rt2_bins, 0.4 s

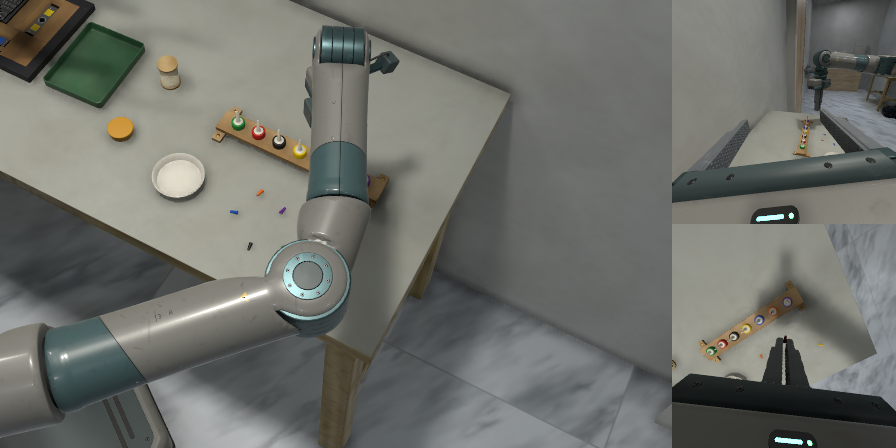R 683 -42 137, -3 1 -100, -11 -99 -1, 6. L 479 386 302, 75 -65 -14, -64 -76 13, 128. Camera 276 -714 1324, 26 41 -87, 88 -48 4

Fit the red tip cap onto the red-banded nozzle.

0 115 161 134 121 70 129 245 128 128 128 128 128 128 0
